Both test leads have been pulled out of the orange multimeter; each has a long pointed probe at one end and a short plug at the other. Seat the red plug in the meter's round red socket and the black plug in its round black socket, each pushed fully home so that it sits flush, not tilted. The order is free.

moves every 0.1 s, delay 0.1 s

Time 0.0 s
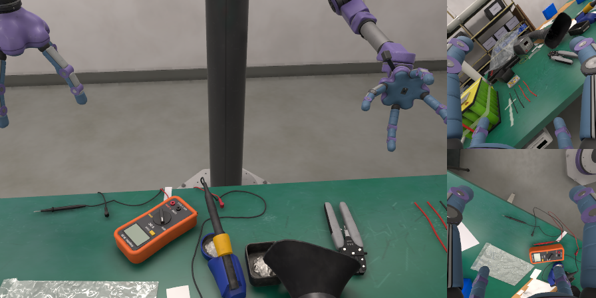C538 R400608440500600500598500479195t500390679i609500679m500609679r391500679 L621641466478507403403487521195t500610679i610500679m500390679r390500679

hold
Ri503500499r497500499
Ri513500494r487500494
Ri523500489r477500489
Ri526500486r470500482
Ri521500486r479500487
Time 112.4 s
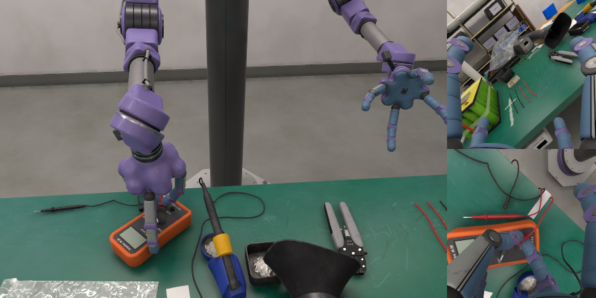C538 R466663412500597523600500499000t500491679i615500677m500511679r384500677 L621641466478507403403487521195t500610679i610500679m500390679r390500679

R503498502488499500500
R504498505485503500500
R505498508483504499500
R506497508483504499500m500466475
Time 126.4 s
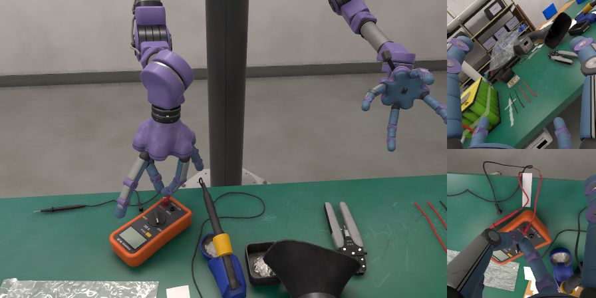C538 R467658416490598484581499441000t500489678i631500669m500508677r371500670 L621641466478507403403487521195t500610679i610500679m500390679r390500679

R487501504496483501500i512500491m500510502r487500490
R487501504496483500500
R489502504497483500500t500499500i503500497
R490502504497483500500
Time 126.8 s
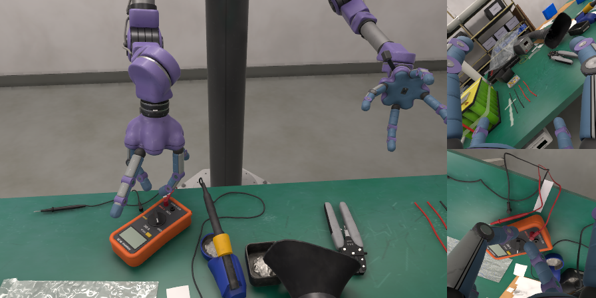C538 R462658418494597476594497466021t500480679i645500658m500520679r354500658 L621641466478507403403487521195t500610679i610500679m500390679r390500679

R490503504496483501500i501500499
R490503503496483501500i504500496
R491504503496483500500
R492504503496484500500i504500497
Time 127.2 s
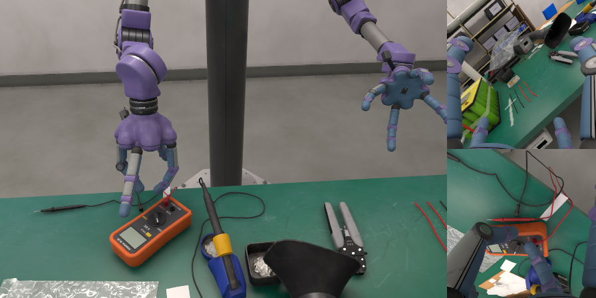C538 R458659419500595470600497492022t500479679i644500660m500520679r354500658 L621641466478507403403487521195t500610679i610500679m500390679r390500679

R493505503496484500500
R493505503497483500500i502500498
R492507503497483500500
R492508502496483500500
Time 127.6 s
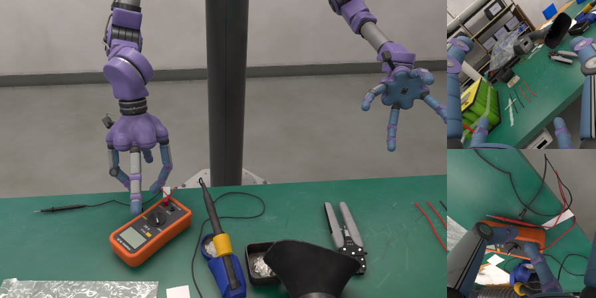C538 R455661420507594467599497514022t500479679i646500657m500520679r354500658 L621641466478507403403487521195t500610679i610500679m500390679r390500679

R492510503496483500500
R491512503496484500500
R490513503497488501500
R491510502498492500500
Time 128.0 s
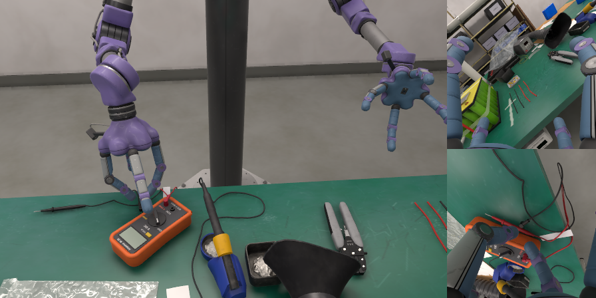C538 R452667421515592464592500539022t500479679i646500657m500520679r354500658 L621641466478507403403487521195t500610679i610500679m500390679r390500679

R495506501499496500500
hold
hold
hold
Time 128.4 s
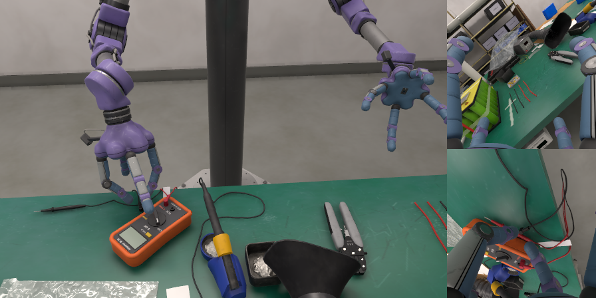C538 R450668422517592464591500542022t500479679i646500657m500520679r354500658 L621641466478507403403487521195t500610679i610500679m500390679r390500679

R502509497
R503517495
R503517494
R502511495
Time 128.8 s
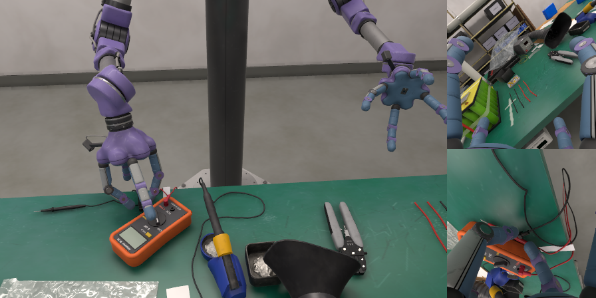C538 R451673420517592464591500542022t500479679i646500657m500520679r354500658 L621641466478507403403487521195t500610679i610500679m500390679r390500679

R502506498
R501503500
hold
hold
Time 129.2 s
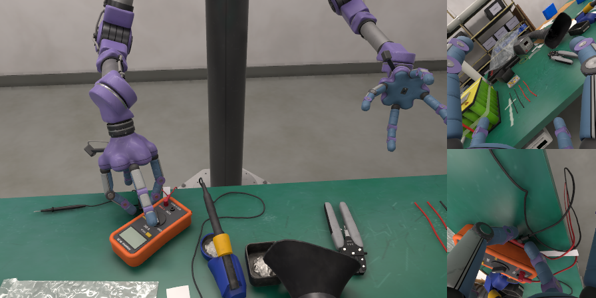C538 R452675419517592464591500542022t500479679i646500657m500520679r354500658 L621641466478507403403487521195t500610679i610500679m500390679r390500679

Rt500505500m500495500
hold
Rt500505500m500495500
Rt500505500m500495500
Rt500505500m500495500
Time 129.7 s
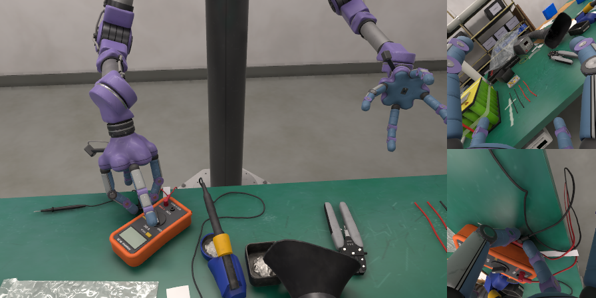C538 R452675419517592464591500542011t500485679i646500657m500516679r354500658 L621641466478507403403487521195t500610679i610500679m500390679r390500679

Rt500505500m500495500
Rt500504497i499500501m500493496
Rt500512492i494500505m500482488r503500503
Rt500519487i493500506m500472480r507500506
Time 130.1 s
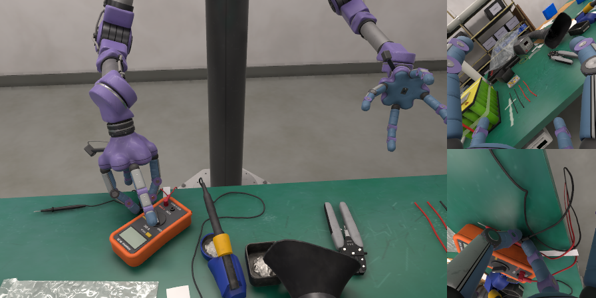C538 R452675419517592464591500542006t500488679i646500658m500513679r354500658 L621641466478507403403487521195t500610679i610500679m500390679r390500679

Rt500513492i492500506m500482488r509500508
Rt500509494i492500506m500487492r508500506
Rt500509495i492500506r509500506
Ri492500505r506500505
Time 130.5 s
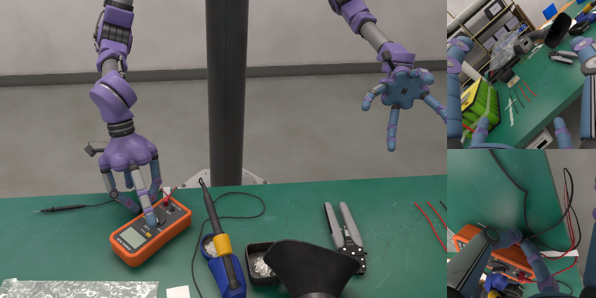C538 R452675419517592464591500542004t500488678i636500665m500512678r366500668 L621641466478507403403487521195t500610679i610500679m500390679r390500679

Ri492500505
Ri492500505r499500499
R500498500i492500505m501487492r502500501
R500491501501504500500i491500505r504500502
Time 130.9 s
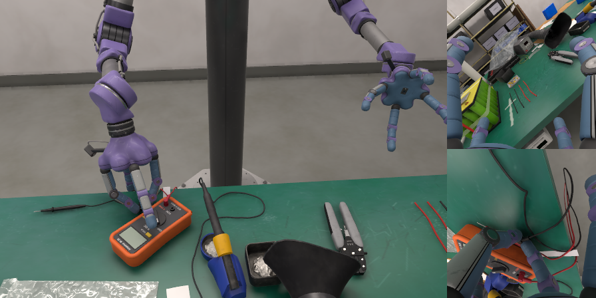C538 R452675419517592464591500542004t500488679i626500672m500512678r371500671 L621641466478507403403487521195t500610679i610500679m500390679r390500679

R500483503501509500500i493500504r505500503
R502479503502513499500t500511493i495500502m500486491r504500502
R504480503503516499500t500513492i497500501m500482489r504500502
R507483501503517500500t500515491i498500501m500479487
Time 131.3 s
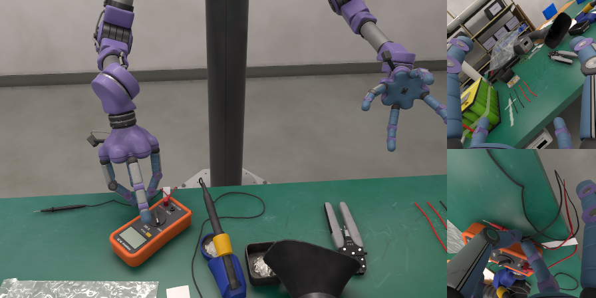C538 R452668421512592464596499528004t500488678i617500676m500512678r377500674 L621641466478507403403487521195t500610679i610500679m500390679r390500679

R508486500502517500500t500516490m501476484r503500501
R510488498502517500500t500518488i499500500m501474482r503500501
R511489497503517500500t500520486i499500500m500471479r504500501
R512490496503517500500t500520487r504500502
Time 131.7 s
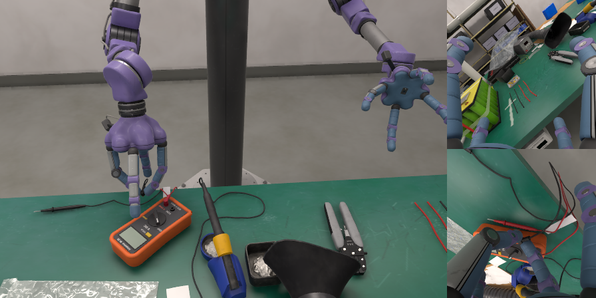C538 R455662420503593465600498503003t500489678i616500677m500512678r381500676 L621641466478507403403487521195t500610679i610500679m500390679r390500679

R512492495503517500500
R514493494502517500500
R515494493502517500500
R516495493502517500500
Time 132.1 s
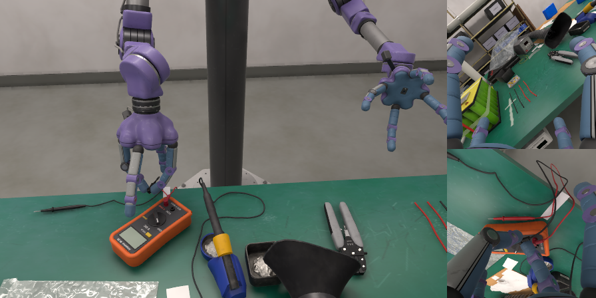C538 R461659418495595468597497477003t500489678i616500677m500512678r384500677 L621641466479507403403487520195t500610679i610500679m500390679r390500679

R516496492503517500500
R517497491503517500500
R517498490502516500500
R516501491502516500500
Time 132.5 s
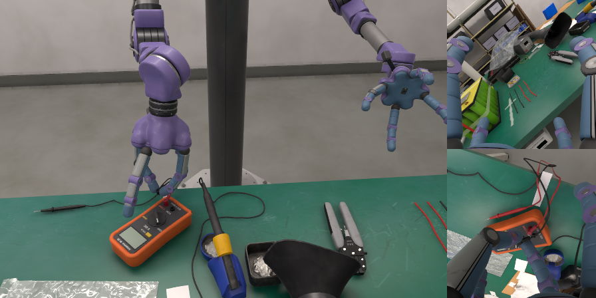C538 R467657415488596474588498453003t500489678i616500677m500512678r384500677 L621641466479507403403487520195t500610679i610500679m500390679r390500679

R515504492502516500500
R511507494502513500500
R506507496501508500500
R502504498500504500500
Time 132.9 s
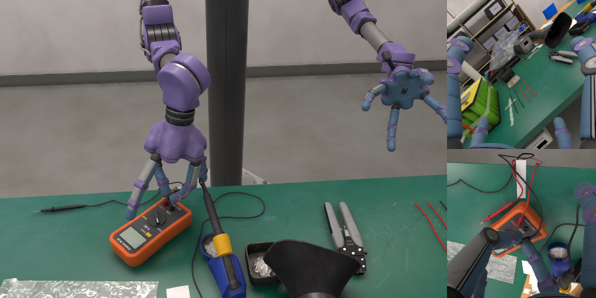C538 R473659412483597480577500436003t500489678i616500677m500512678r384500677 L621641466479507403403487520195t500610679i610500679m500390679r390500679

R501502500t500514491i499500501m501478485r501500500
Rt500508495i498500501m501486492r503500501
Rm501487493r501500500
Ri499500500
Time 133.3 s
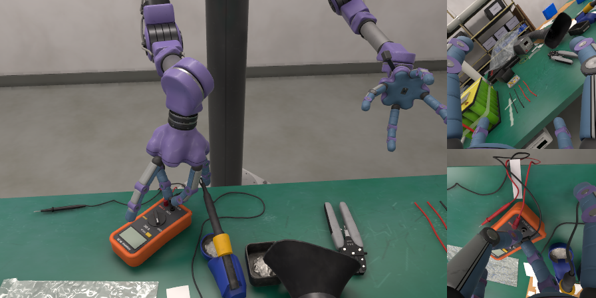C538 R473660412483597480575500434004t500488678i615500678m500512678r386500678 L621641466478507403403487521195t500610679i610500679m500390679r390500679

R501500500500501500500t500509495i501500500
R502500500500507500500
R504500499500514500500
R504500499499517501500t500510495m500485491r499500500
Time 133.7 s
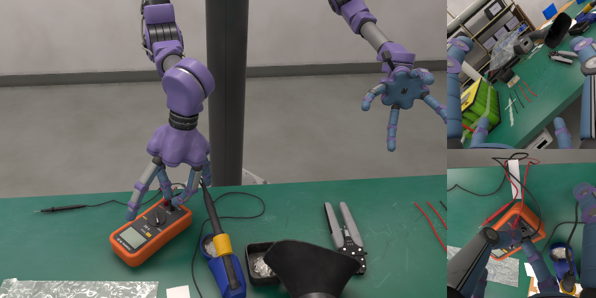C538 R473660412482597482571500429004t500488678i615500678m500512678r386500677 L621641466478507403403487521195t500610679i610500679m500390679r390500679

R503501500499518501500t500512493i500500499m500482489
R502503500499519501500t500514491m500479486
R501503498499518502500t500516490m500476484
R500504498499516503500t500518488i501500500m500473481
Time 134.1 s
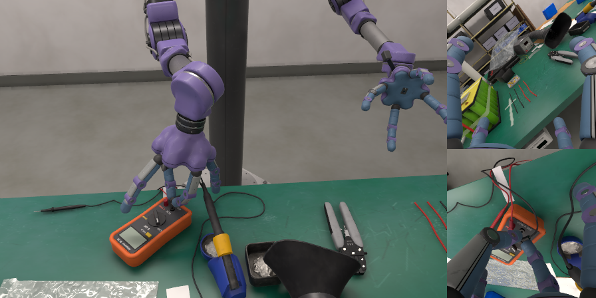C538 R474661412476596486548500413003t500489678i615500677m500512678r385500677 L621641466478507403403487521195t500610679i610500679m500390679r390500679

R499505498499514503500t500520487m500471479
R499505499499509502500
R500504500499505502500
Rt500517489i499500500m499475483
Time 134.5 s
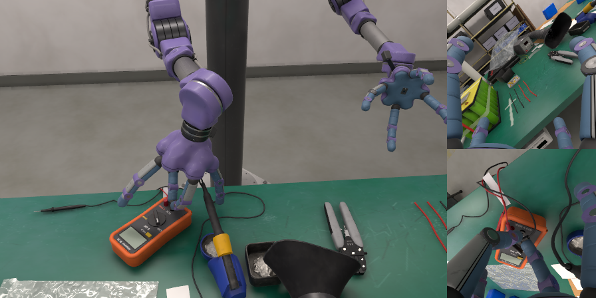C538 R474663411470595490533500405002t500489678i616500677m501511678r385500677 L621641466478507403403487521195t500610679i610500679m500390679r390500679

Rt500511494i498500501m499483490r502500500
Rt500508496m499488493
Rt500508495r501500500
Rt500509494i500500499r499500500
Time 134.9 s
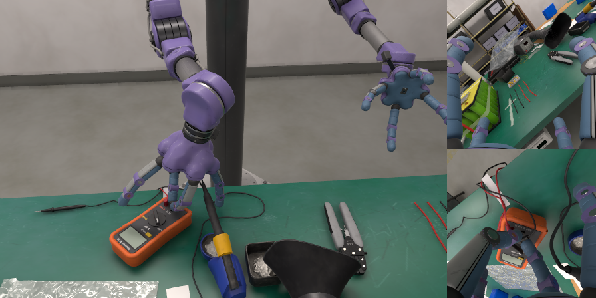C538 R474663411469595490532500405004t500488679i614500678m500512678r387500678 L621641466478507403403487521195t500610679i610500679m500390679r390500679

R500502500i501500499r498500500
R500503501
R500503501
R500502500
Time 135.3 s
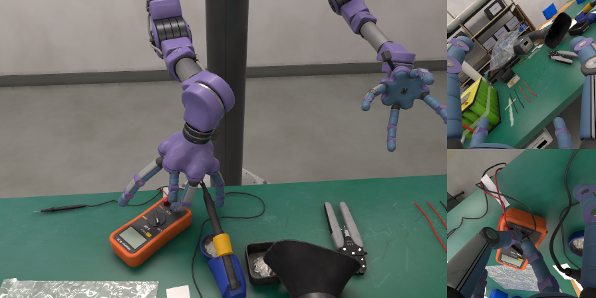C538 R474664412469595490532500405004t500488678i615500677m500512678r385500677 L621641466478507403403487521195t500610679i610500679m500390679r390500679

R500502500
hold
hold
hold
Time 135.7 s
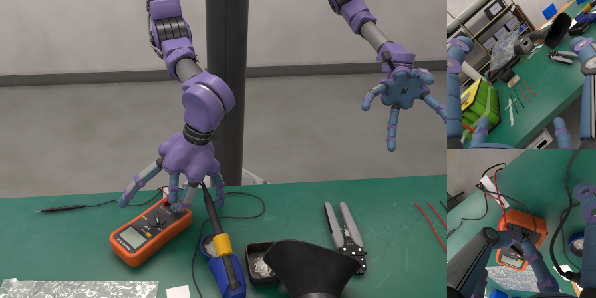C538 R474664412469595489532500405004t500488678i615500677m500512678r385500677 L621641466478507403403487521195t500610679i610500679m500390679r390500679

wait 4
R500501500
Rt500510494m499486491
Rt500512493i501500500m499483489
R500501501t500515491m499480487
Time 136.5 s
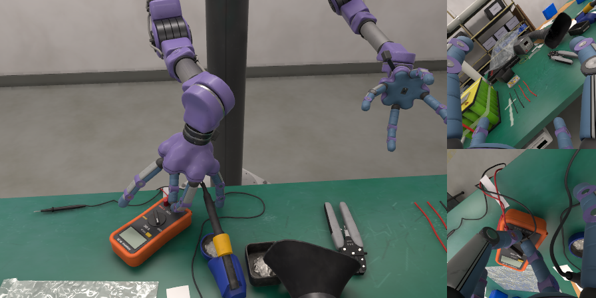C538 R474664412469595490532500405004t500488678i615500677m500512678r385500677 L621641466478507403403487521195t500610679i610500679m500390679r390500679

Rt500513493m499483490
R499501500t500514492i499500500m499480488
Rt500516490m500477485
R499501499t500518488m500474482
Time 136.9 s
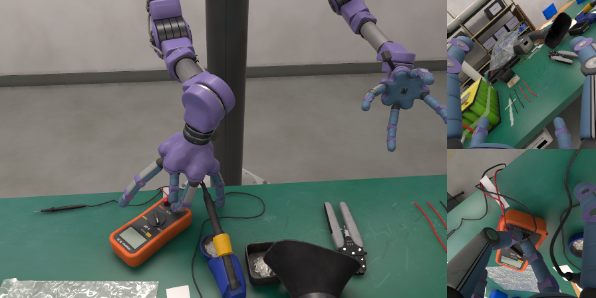C538 R474664412469595489532500405003t500489678i615500677m500512678r385500677 L621641466478507403403487521195t500610679i610500679m500390679r390500679

R500501499t500520487m500471480
Ri501500500
R501501500
Rm499472480
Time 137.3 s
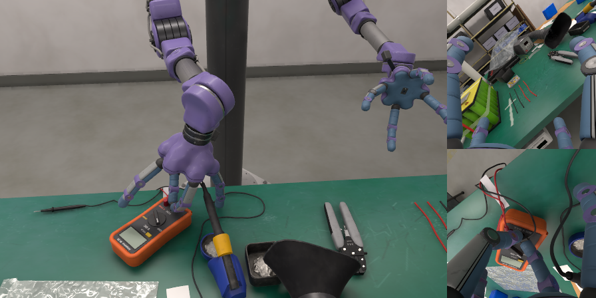C538 R474664412469595490532500405002t500489678i616500677m500511677r385500677 L621641466478507403403487521195t500610679i610500679m500390679r390500679

hold
R499501500
R499502500
R500503500
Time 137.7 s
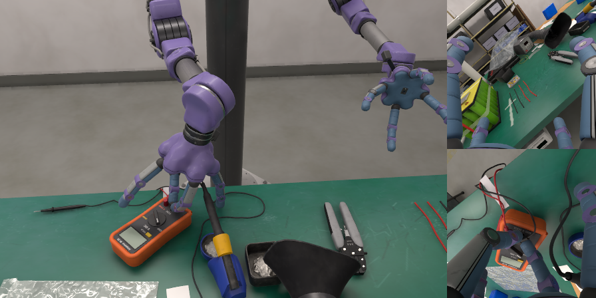C538 R474664412469595490532500405002t500489678i616500677m500511677r385500677 L621641466478507403403487521195t500610679i610500679m500390679r390500679

R500503500
hold
hold
R499500500
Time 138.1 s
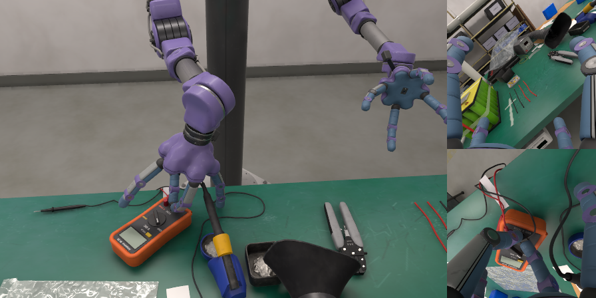C538 R474665412469595489532500405001t500490678i616500677m500511677r385500677 L621641466478507403403487521195t500610679i610500679m500390679r390500679

R499499500
R499499500
R500499500t500515491i499500501m500479487r501500500
Rt500509495i497500501m500488493r502500500
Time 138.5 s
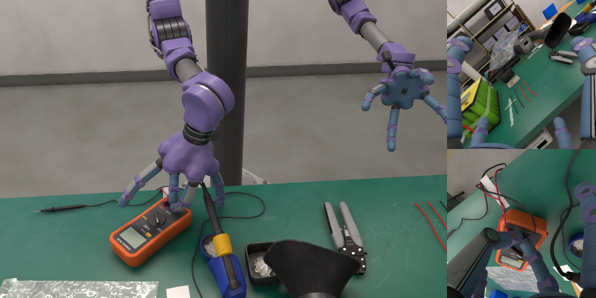C538 R474664412469595490532500405002t500490678i616500677m500511678r385500677 L621641466478507403403487521195t500610679i610500679m500390679r390500679

Rt500508495i498500501m500489493r501500500
Rr499500500
R501500499i501500499
R502500499
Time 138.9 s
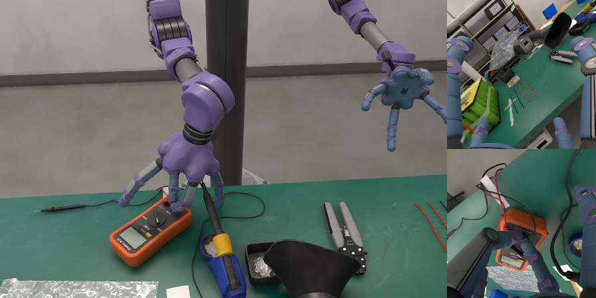C538 R474664412469595490532500405003t500489678i614500678m500512678r385500678 L621641466478507403403487521195t500610679i610500679m500390679r390500679

hold
hold
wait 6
R499501500
hold
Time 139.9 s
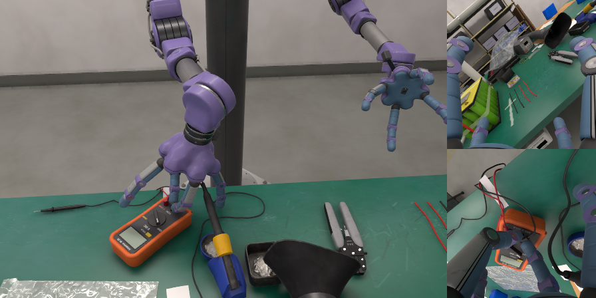C538 R474664411469595490532500405003t500489678i614500677m500512678r385500678 L621641466478507403403487521195t500610679i610500679m500390679r390500679

R500500501
hold
R501500500
hold
R501500499
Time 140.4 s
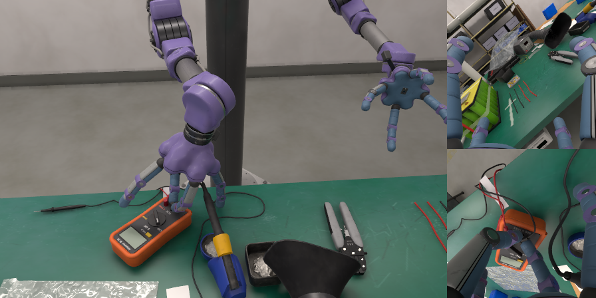C538 R474664412469595490532500405003t500489678i614500677m500512678r385500678 L621641466478507403403487521195t500610679i610500679m500390679r390500679

hold
R500500499
R499500499
R498500500
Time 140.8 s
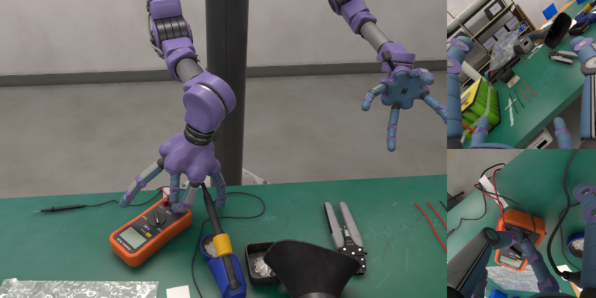C538 R474664411469595490532500405003t500489678i614500677m500512678r385500678 L621641466478507403403487521195t500610679i610500679m500390679r390500679

hold
R500501501
R501500501
R501500501
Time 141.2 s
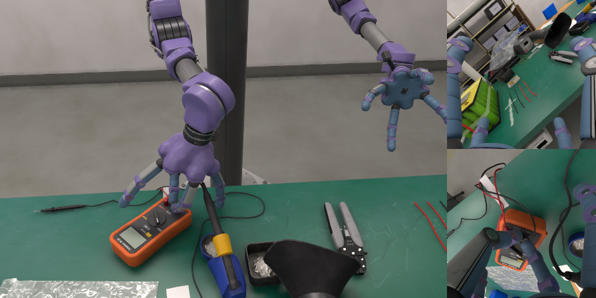C538 R474664412469595490532500405003t500489678i614500677m500512678r385500678 L621641466478507403403487521195t500610679i610500679m500390679r390500679

R502500501
hold
R501500499
R499501499
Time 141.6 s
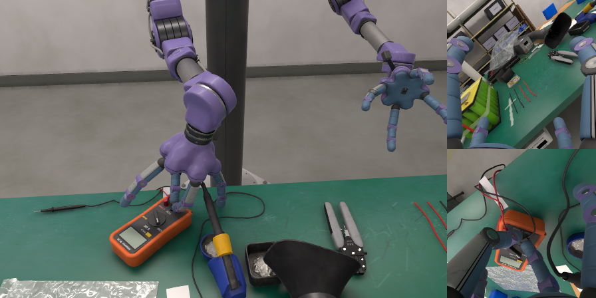C538 R475664412469595490532500405003t500489678i614500677m500512678r385500678 L621641466478507403403487521195t500610679i610500679m500390679r390500679

hold
R499501500
R499502500t500509495i501500500r500500499
Rt500510494m499487492
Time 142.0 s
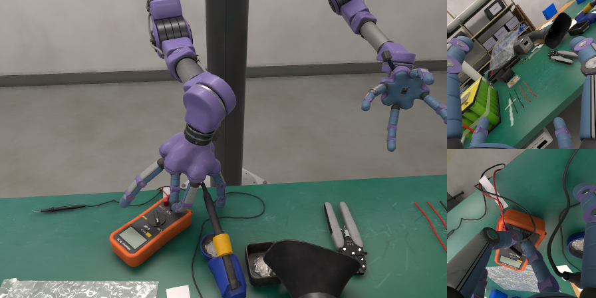C538 R475664412469595489532500405003t500489678i615500677m500511678r385500678 L621641466478507403403487521195t500610679i610500679m500390679r390500679

Rt500512492m499484490
Rt500514491m499481488r499500500
Rt500516490m500478486
Rt500519488m500474482
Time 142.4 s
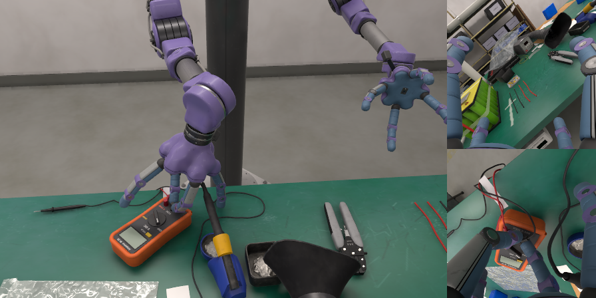C538 R475665412469595489532500405002t500490677i616500677m500511677r384500677 L621641466478507403403487521195t500610679i610500679m500390679r390500679

R499500500t500519487m500472481
R499499500
Rt500517489m500475483
Rt500511493i498500501m500483490r502500501
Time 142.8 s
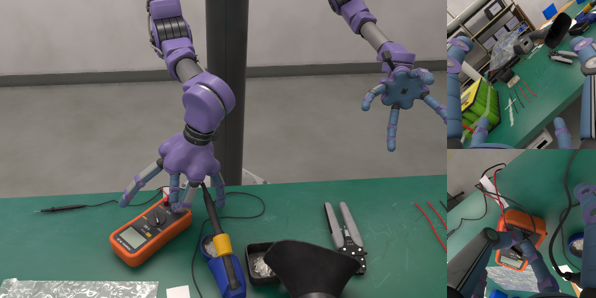C538 R474664412469595490532500405001t500490677i616500677m500511678r384500677 L621641466478507403403487521195t500610679i610500679m500390679r390500679

R500500500t500508496m499489494
Ri499500500r501500500
R499501500m500488493
Ri501500500r499500499
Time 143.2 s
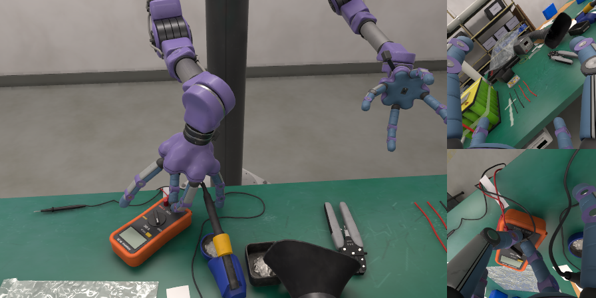C538 R474664412469595490532500405003t500489678i614500677m500512678r386500678 L621641466478507403403487521195t500610679i610500679m500390679r390500679

hold
R500501501t500511493i501500500m500485491
Rt500513492m500482489r499500500
R501501501t500515490m500479486
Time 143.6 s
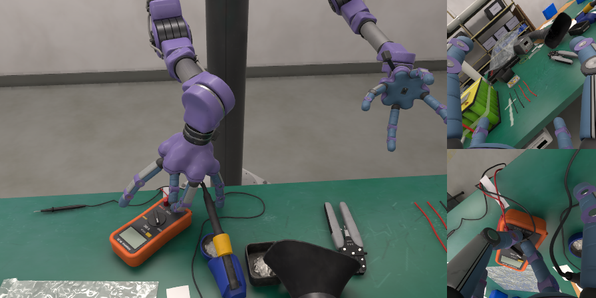C538 R474664412469595489532500405002t500490678i615500677m500512678r385500677 L621641466478507403403487521195t500610679i610500679m500390679r390500679

R501501500t500509494i499500500m500486492r501500501
Rt500508495m500488493
R500500499r501500500
R499500499t500511494i501500500m500485491r499500500
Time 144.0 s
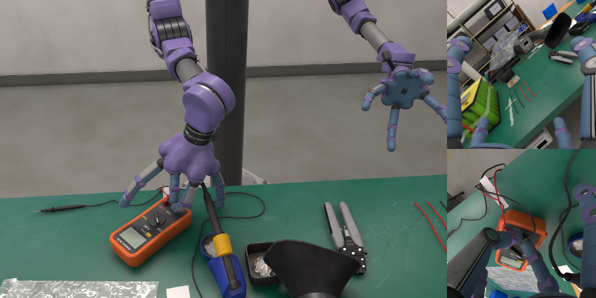C538 R474664412469595490532500405002t500489678i614500678m500511678r386500678 L621641466478507403403487521195t500610679i610500679m500390679r390500679

Rt500509494m500487492r499500500
R499501500t500509495m500488493
hold
R500500501
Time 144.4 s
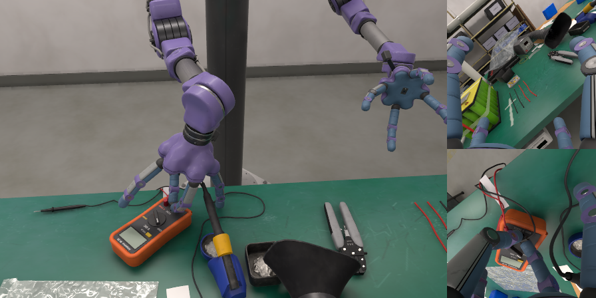C538 R474664412469595490532500405003t500489678i615500677m500511678r385500678 L621641466478507403403487521195t500610679i610500679m500390679r390500679

Rt500511493m500485491
R501501501t500510494i499500500m500487492r501500500
Rt500509495m500488493
R501501500t500508495
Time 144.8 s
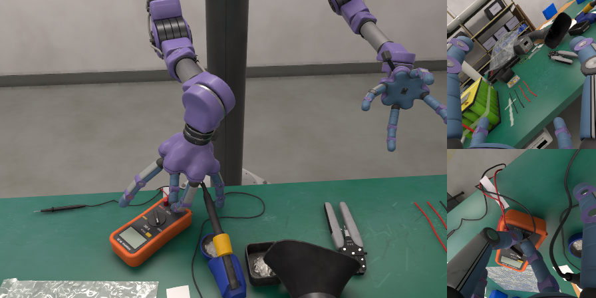C538 R474665412469595489532500405002t500489678i614500678m500512678r386500678 L621641466478507403403487521195t500610679i610500679m500390679r390500679

R500501499i501500500r499500499
Rt500510494m500486492
R499500499t500512493m500483490
Rt500514492m500480488
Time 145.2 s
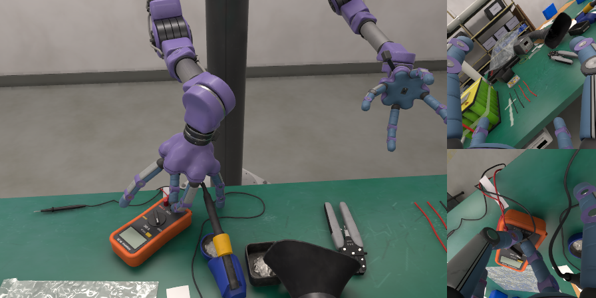C538 R474665412469595490532500405002t500489678i615500677m500511678r385500677 L621641466478507403403487521195t500610679i610500679m500390679r390500679

R499501500t500516490m500478485
Rt500511493i499500500m501485491r501500501
Rt500511493m501484490
R500501500t500513492m500481488r500500501
